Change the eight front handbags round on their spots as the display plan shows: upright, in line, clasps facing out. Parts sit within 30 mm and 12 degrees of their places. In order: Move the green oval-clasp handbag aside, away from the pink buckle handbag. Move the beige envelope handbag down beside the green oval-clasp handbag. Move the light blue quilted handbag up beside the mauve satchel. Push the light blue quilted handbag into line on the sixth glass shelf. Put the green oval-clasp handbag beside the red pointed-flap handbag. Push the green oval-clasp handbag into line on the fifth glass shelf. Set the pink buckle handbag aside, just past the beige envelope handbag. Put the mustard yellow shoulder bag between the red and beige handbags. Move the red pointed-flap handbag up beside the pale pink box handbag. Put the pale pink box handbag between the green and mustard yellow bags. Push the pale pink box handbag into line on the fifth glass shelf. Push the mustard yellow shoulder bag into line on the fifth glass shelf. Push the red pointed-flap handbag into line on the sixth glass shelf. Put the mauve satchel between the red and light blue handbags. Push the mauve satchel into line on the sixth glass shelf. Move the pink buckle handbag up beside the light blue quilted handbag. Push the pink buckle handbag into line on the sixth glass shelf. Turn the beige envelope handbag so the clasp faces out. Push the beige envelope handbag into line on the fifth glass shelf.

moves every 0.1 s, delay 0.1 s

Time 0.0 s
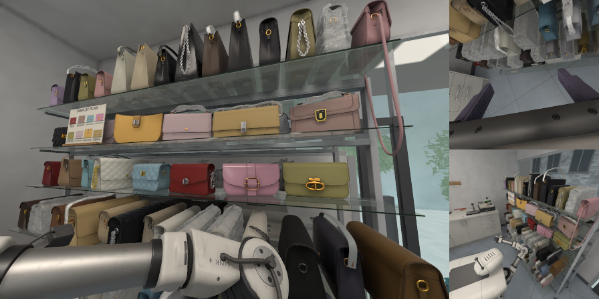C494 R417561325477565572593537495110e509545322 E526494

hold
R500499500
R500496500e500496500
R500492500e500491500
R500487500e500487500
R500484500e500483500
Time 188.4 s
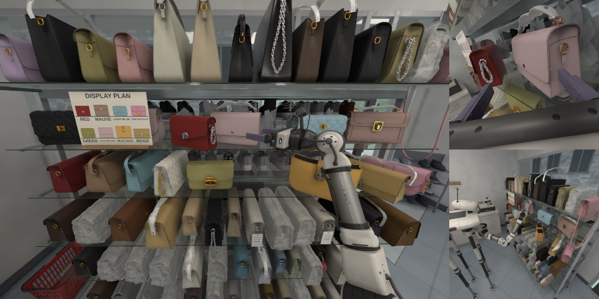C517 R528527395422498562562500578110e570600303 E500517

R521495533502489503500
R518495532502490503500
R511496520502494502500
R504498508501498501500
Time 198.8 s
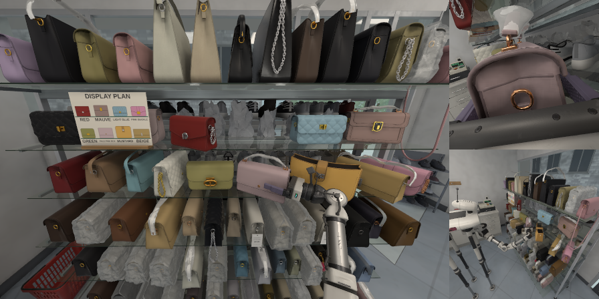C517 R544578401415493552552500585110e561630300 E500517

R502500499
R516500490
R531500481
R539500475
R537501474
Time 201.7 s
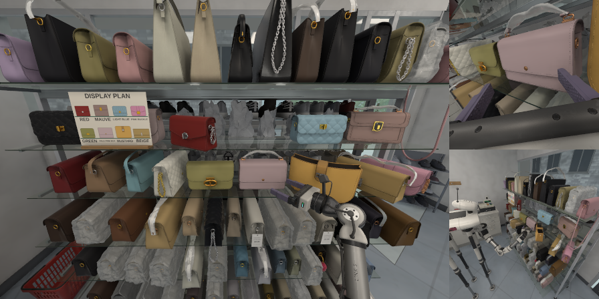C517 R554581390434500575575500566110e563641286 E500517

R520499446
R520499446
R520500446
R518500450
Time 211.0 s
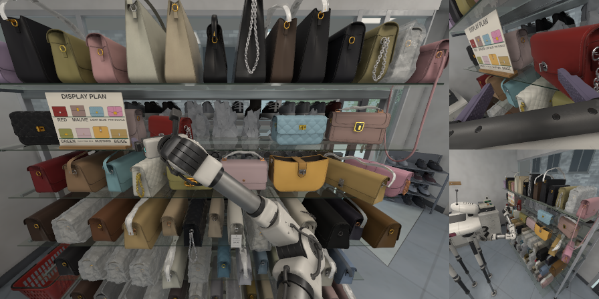C517 R440528376434500575575500566110e545591326 E500517

R515500528
R513500529
R510501529
R508500529
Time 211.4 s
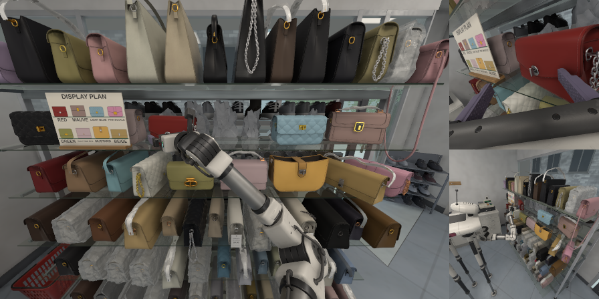C517 R446528388434500575575500566110e546593325 E500517

R506500529
R503500526
R504501519
R512500497
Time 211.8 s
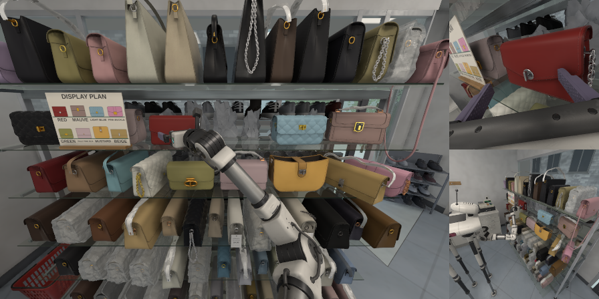C517 R448528399434500575575500566110e544593327 E500517

R521501474
R523499459
R520499455
R516500454
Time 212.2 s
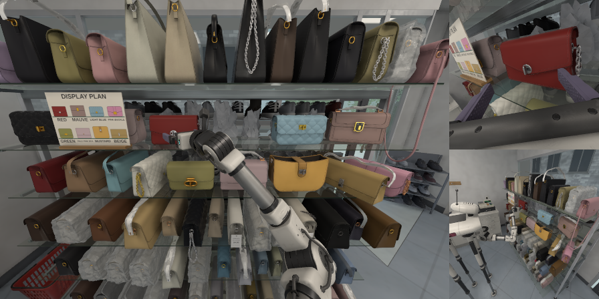C517 R455528391434500576576500566110e550595322 E500517

R515500457
R510500473
R503500490
hold
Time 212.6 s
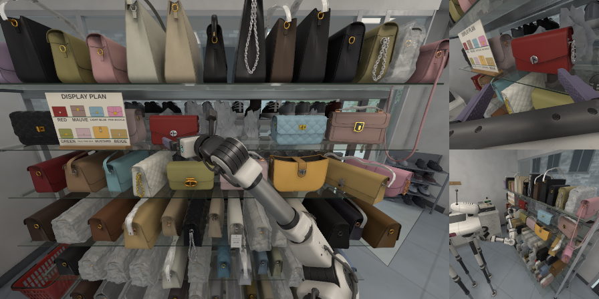C517 R461528375434500576576500566110e558597316 E500517

hold
hold
B500498500
R500500500 B500495500
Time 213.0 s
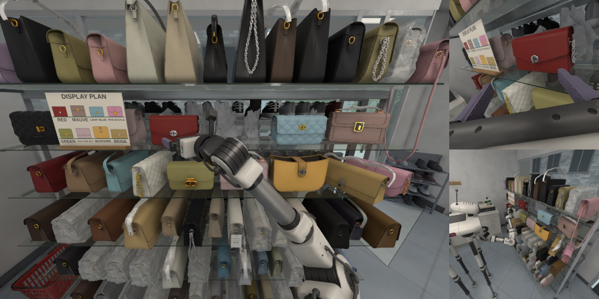C517 R461528375434500575575500566110e558597316 E500517

B500490500
B500485500
B500481500
B500477500
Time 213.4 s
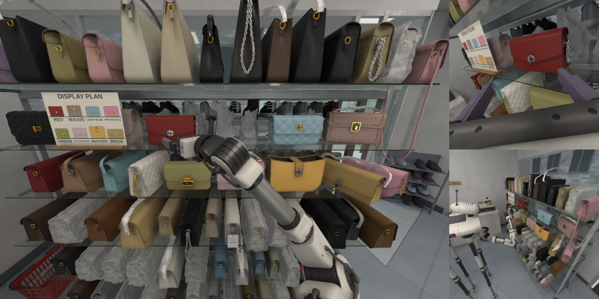C517 R461528375434500575575500566110e558597316 E500517

B500474500
B500470500
B499467499
B499464499
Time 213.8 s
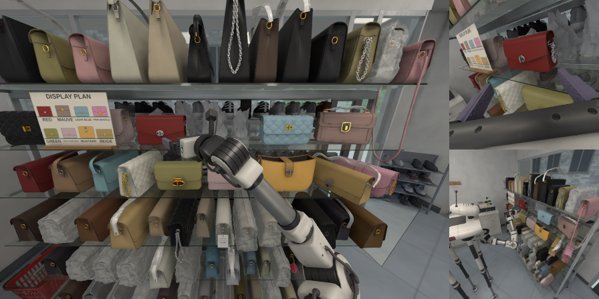C517 R461528375434500575575500566110e556597316 E500517

B500462500
B500459500
B500457500
B499456500
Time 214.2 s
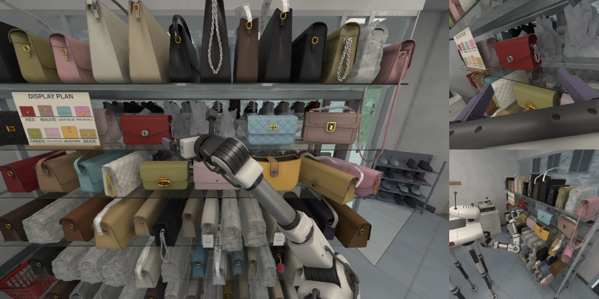C517 R461528375434500575575500566110e558597316 E500517

B500455500
B500455499
B500454499
B499455500
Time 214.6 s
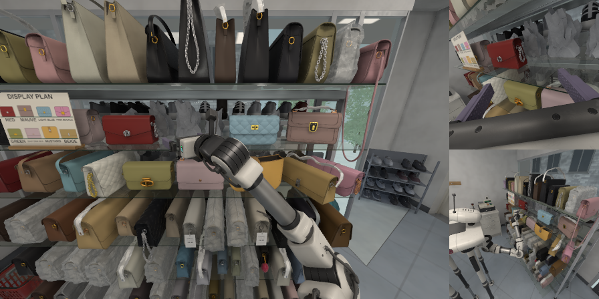C517 R461528375434500575575500566110e556597316 E500517

B499455500
B499456500
B500457499
B500459500
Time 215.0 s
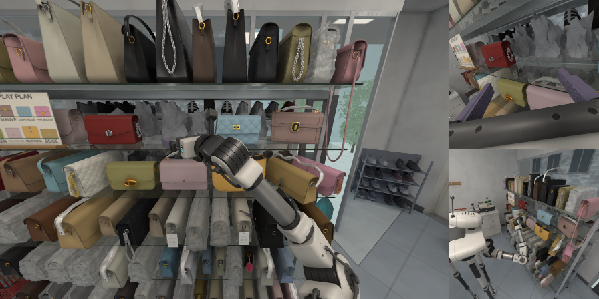C517 R461528375434500575575500566110e558597316 E500517

B500462500
B500465500
B500467499
B500470499
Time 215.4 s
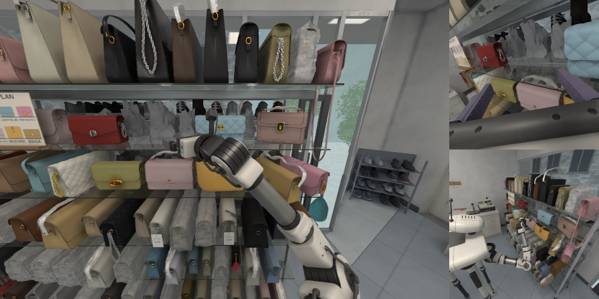C517 R461528375434500575575500566110e556597316 E500517

B500474500
B500478500
B499482500
B499485500
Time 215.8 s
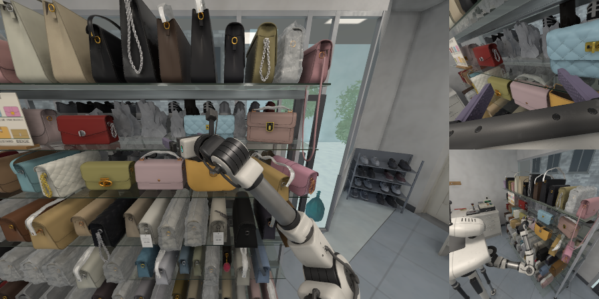C517 R461528375434500575575500566110e558597316 E500517

B500489500
B500494500
hold
hold
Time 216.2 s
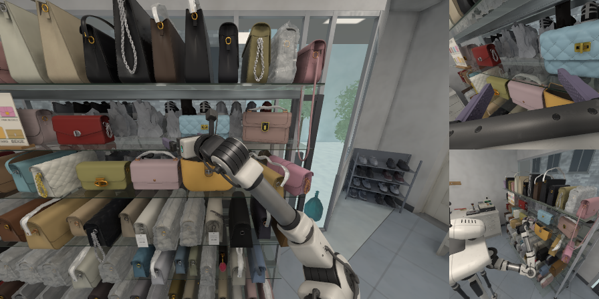C517 R461528375434500575575500566110e558597316 E500517

hold
hold
R523500502500501500500
R546500502500503500500
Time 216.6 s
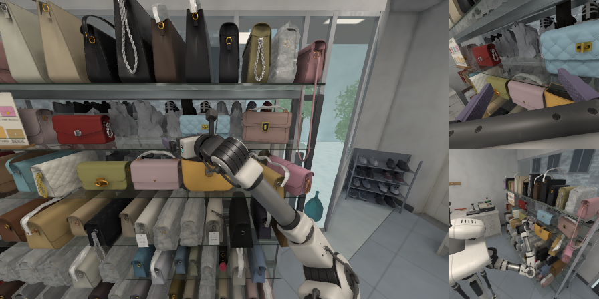C517 R464528375435500576576500565110e560597315 E500517

R559500503500504500500
R558500503500504500500
R556500503500504500500
R556500503500504500500
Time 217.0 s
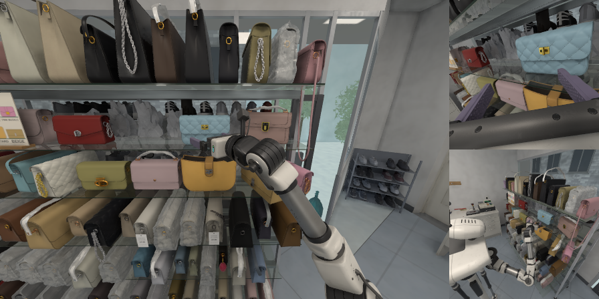C517 R485528376438500579579500562110e567602307 E500517

R557500503500504500500
R557500503500504500500
R557501503499503500500
R556501503500503500500
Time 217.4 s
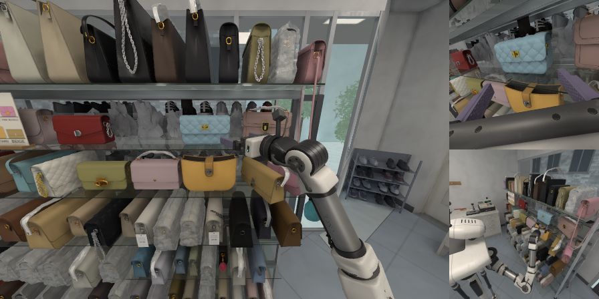C517 R508528378443500582582500557110e573607297 E500517

R556500503500504500500
R557500503500504500500
R557500503500504500500e505501490
R554500507500505500500e503500494
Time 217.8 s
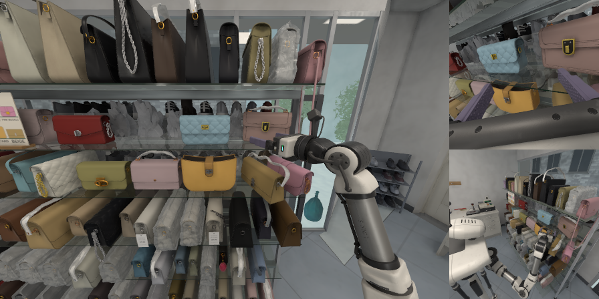C517 R532528379447500585585500553110e576609290 E500517

R541500522500510500500
R526500538500515500500
R507501549500518500500
R496501552500519500500
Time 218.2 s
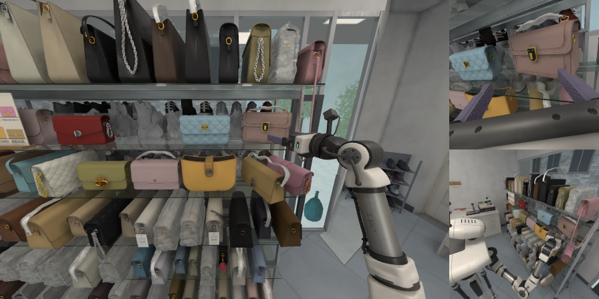C517 R548528393464500593593500536110e576606292 E500517

R497500545500516500500
R508499533500512500500
R522499516500507500500
R528500504
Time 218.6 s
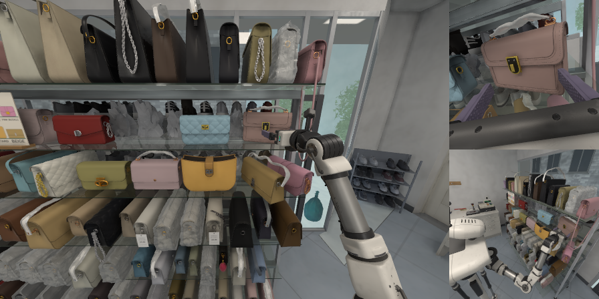C517 R551528407480500598598500520110e574601297 E500517

R520500499
R507500499
hold
hold
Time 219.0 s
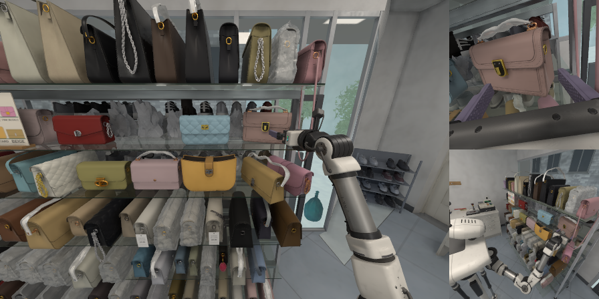C517 R556528407481500598598500519110e575601296 E500517

hold
hold
hold
R499499509
R498499517500499500500
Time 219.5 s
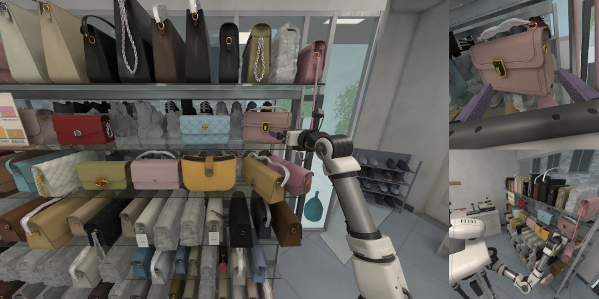C517 R556528408481500598598500519110e574601296 E500517

R496500519
R495500517
R495500515
R494500513
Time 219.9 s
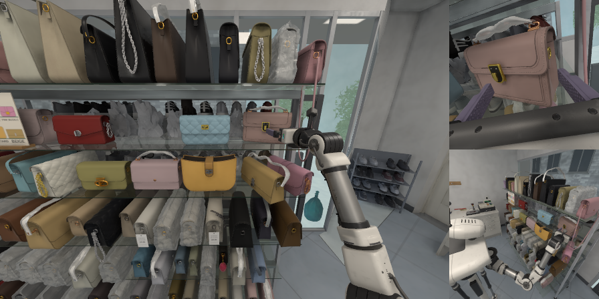C517 R554527416480500598598500520110e572599301 E500517

R495500508
R495500502
R492500494500499500500
R487500489500497500500
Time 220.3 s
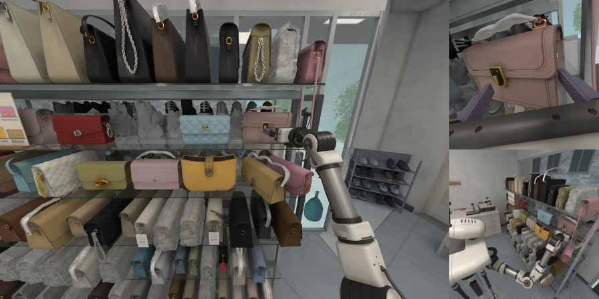C517 R551528417480500598598500520110e571598302 E500517

R483500486500496500500
R485500486500495500500
R498500482500492501500
R513500479500488501500
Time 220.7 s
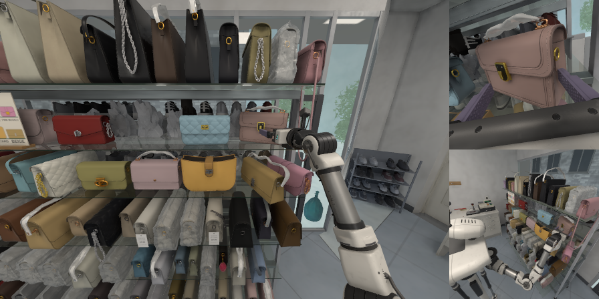C517 R547528411474500597597500526110e572600300 E500517

R522499487501485501500
R520497500502484501500
R517496509503484501500
R515496512503484501500
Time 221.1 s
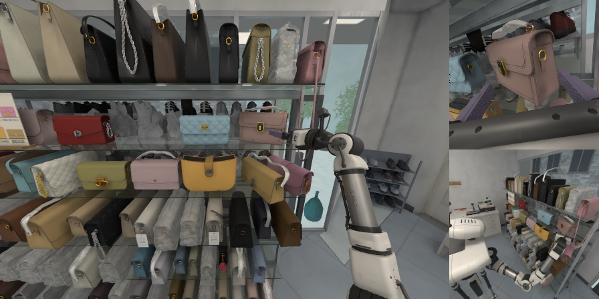C517 R554527408455498589589500545110e572601299 E500517

R516496513503484502500
R515496512503486502500
R509498507502491501500
hold
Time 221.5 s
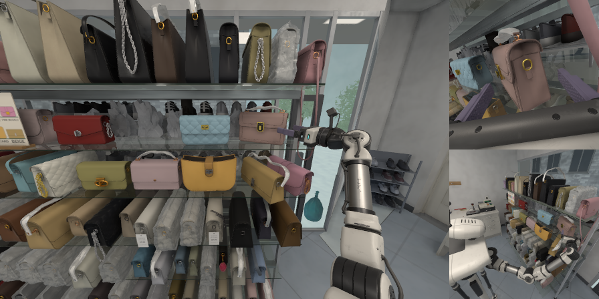C517 R561525413436492576577500564110e566590308 E500517

hold
hold
hold
hold
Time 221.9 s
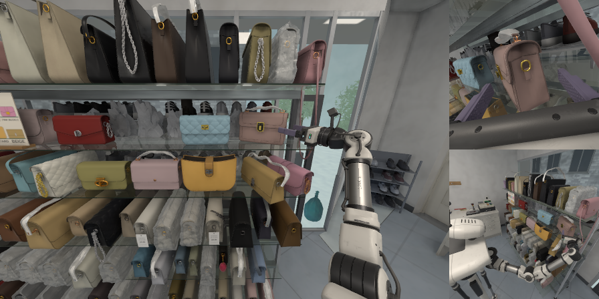C517 R561525413436492576576500564110e566590308 E500517

hold
hold
hold
hold
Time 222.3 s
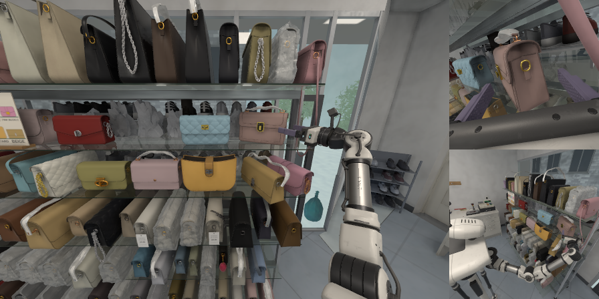C517 R561525413436492576577500564110e566590308 E500517

hold
hold
hold
hold
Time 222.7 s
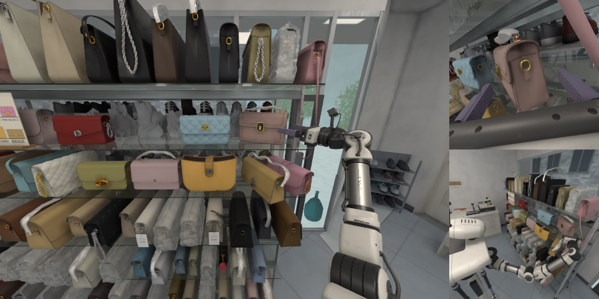C517 R561525413436493576577500564110e566590308 E500517

hold
hold
hold
hold
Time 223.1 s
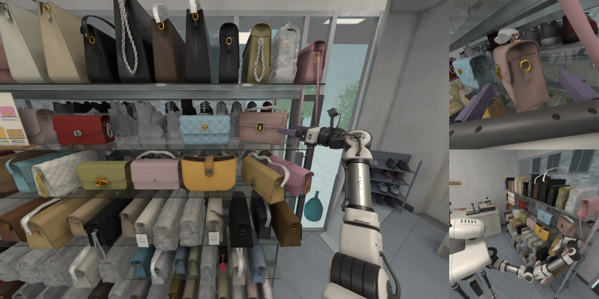C517 R561525413436493576577500564110e566590308 E500517

hold
hold
hold
hold
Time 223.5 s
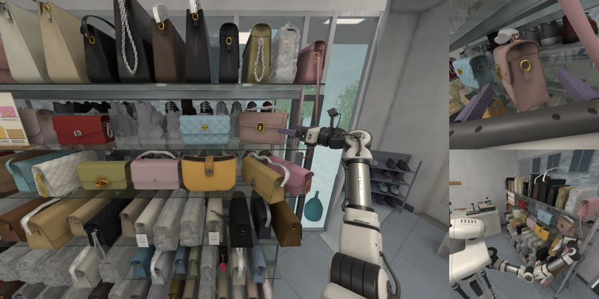C517 R561525413436493576577500564110e566590308 E500517

hold
R491500512
R481499522
R474500519
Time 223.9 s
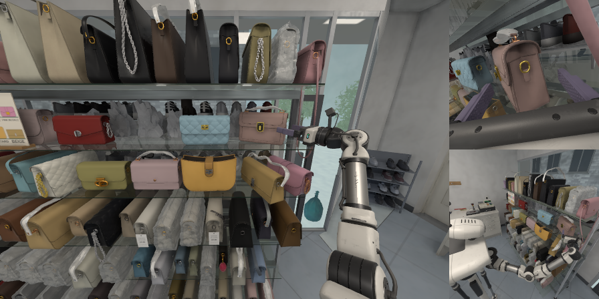C517 R559525416436492576577500564110e565589309 E500517

R474500508
R475500493500500500500
R474500482e505522495
R473501478
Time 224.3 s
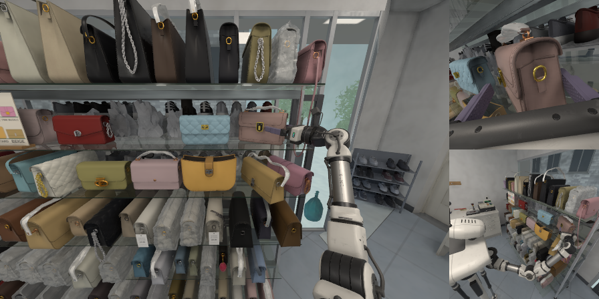C517 R547525416436493577577500564110e564594310 E500517

R470500481
R469499490
R469500500
R480501511
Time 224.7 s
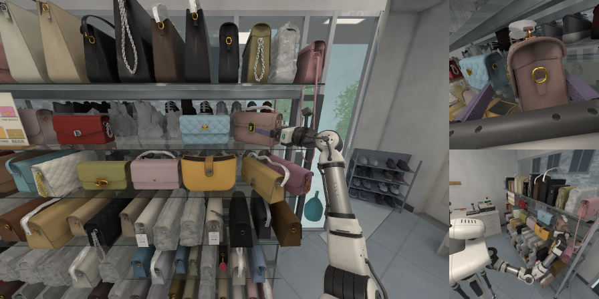C517 R534525411436493577577500564110e565600309 E500517

R493501518
R501500521
R503499519
R502499512
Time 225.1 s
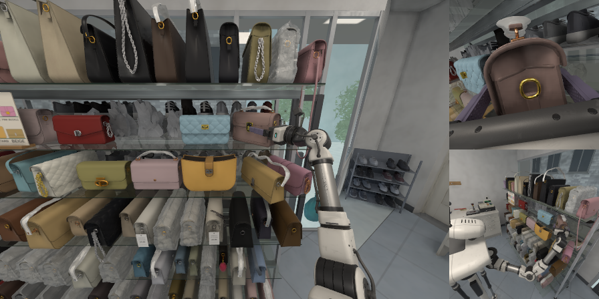C517 R533525418436493576576500565110e562597312 E500517

hold
hold
R500500500500500500460
R500500500500500500460
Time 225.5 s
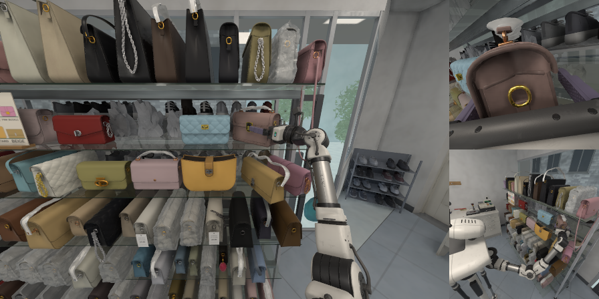C517 R533525420436493576576500565110e561596314 E500517

R500500500500500500460
R500500500500500500460
R500500500500500500460
R500500500500500500460
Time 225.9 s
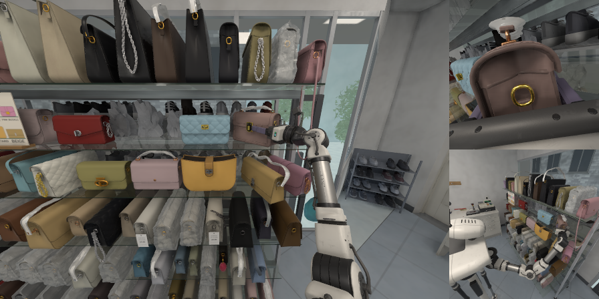C517 R533525420435493576576500565070e561596314 E500517

R500500500500500500460
R500500500500500500490
R500498500500500500490
R501490500502500502490
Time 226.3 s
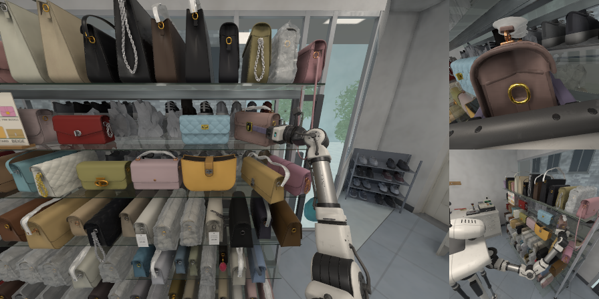C517 R533525420435493576576499565068e561596314 E500517

R500479500504500504500
R500471499506500505500
R500472498506500505500
R500482499
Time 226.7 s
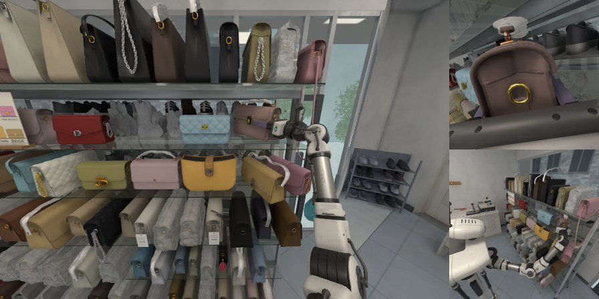C517 R533517420436486575576500565068e560593315 E500517

hold
R500498499502500501500
R500499499
hold
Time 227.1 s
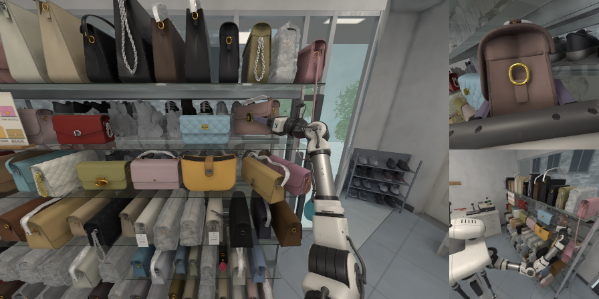C517 R533514420436483575576500565067e559591316 E500517

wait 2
R500498499
R499497499
hold
R499498499
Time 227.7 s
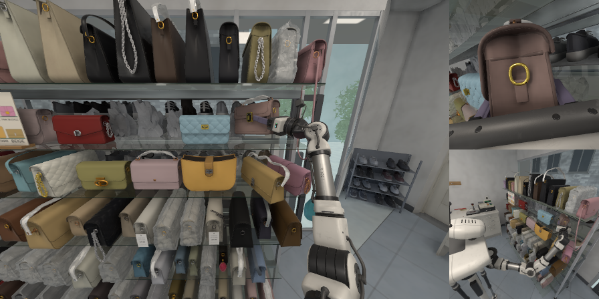C517 R533514420436483575576500565067e559591316 E500517

hold
hold
R507497485506500505500
R512496469511499509500
R512496454509497508500e510538485
